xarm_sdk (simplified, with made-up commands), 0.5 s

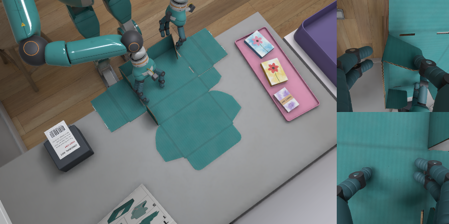R 557 -56 842, 47 1 -88, 15 -99 7, 64, tips 0 -41 145, 12 41 147, -12 40 147. L 433 109 885, 20 -29 -94, 98 3 20, 63, tips 0 41 145, 12 -39 147, -12 -39 146. Base. Camera 933 -256 1948, -24 17 -96, 56 83 1
right.set_servo_cartesian([557.5, -56.3, 842.4, 175.5, -27.4, 10.7])
right.set_gripper_position(433)
right.move_thumb(0.0, -41.0, 145.1)
right.move_index(11.5, 40.9, 146.7)
right.move_middle(-11.5, 39.8, 146.7)
left.set_servo_cartesian([433.0, 108.9, 884.5, 168.1, 16.6, 88.5])
left.set_gripper_position(422)
left.move_thumb(0.0, 40.8, 145.4)
left.move_index(11.5, -38.7, 146.7)
left.move_middle(-11.5, -39.2, 146.4)
base.move(0.0, 0.0, 0.0)

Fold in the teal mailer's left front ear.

right.set_servo_cartesian([557.2, -57.5, 825.7, 174.1, -26.4, 11.0])
right.set_gripper_position(529)
right.move_thumb(0.0, -53.9, 146.1)
right.move_index(11.5, 41.3, 146.8)
right.move_middle(-11.5, 44.8, 146.7)
left.set_servo_cartesian([434.5, 108.7, 881.6, 168.3, 16.6, 88.5])
left.set_gripper_position(424)
left.move_thumb(0.0, 40.4, 145.5)
left.move_index(11.5, -38.9, 146.8)
left.move_middle(-11.5, -39.2, 146.8)
